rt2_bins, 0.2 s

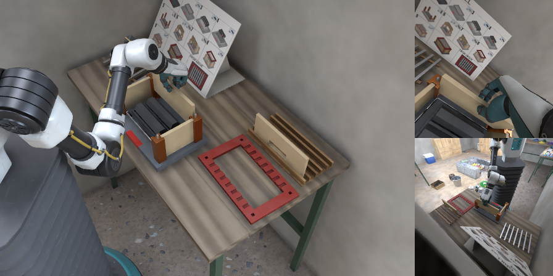R 498 -328 165, 1 3 -100, 76 -65 -1, 8, tips 14 34 124, 24 58 125, 6 57 125, -10 43 56, -22 42 51. Base. Camera -472 -601 1071, 65 11 -76, 16 -99 0

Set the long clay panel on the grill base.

0 128 128 113 128 128 128 255 128 128 128 128 128 128 128 128 128 128 128 128 128 128 128 128 128 128
